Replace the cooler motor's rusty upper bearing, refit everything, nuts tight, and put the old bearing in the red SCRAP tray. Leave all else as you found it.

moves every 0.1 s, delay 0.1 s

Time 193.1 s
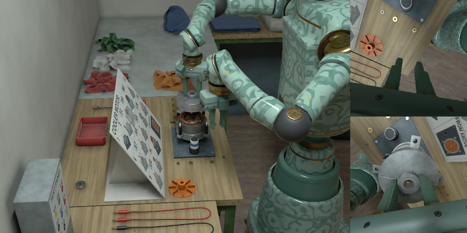C532 R513689586500600500404500528037e537630654 L532693536500600500595500532024e575653480

R502474529
R503491544
R503499551
R503500551
R504500551
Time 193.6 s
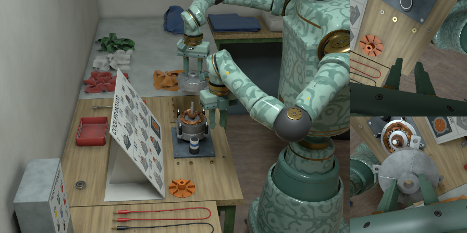C532 R514680606500600499404500528037e539622672 L532693537500600500595500532024e575653480

R504501551
R503504551
R503508550501500500500
R504515548
R504522544
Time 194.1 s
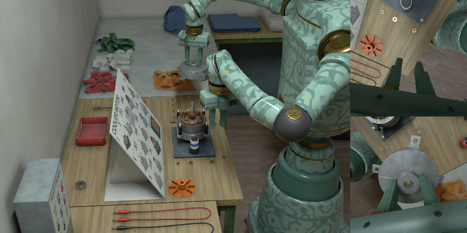C532 R516683633500600500404500528037e548625697 L532693537500600500595500532024e575653480

R503530537
R502537531
R501542523
R501545515
R501546508
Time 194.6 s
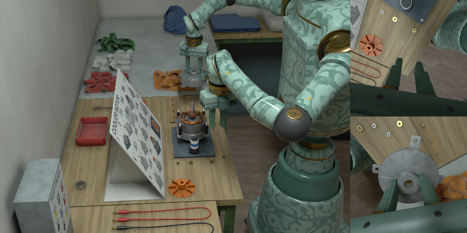C532 R517703651500600500404500528037e557636710 L532693537500600500595500532024e575653480

R501545503
R501539500
R501532499
R501522499
R501515500
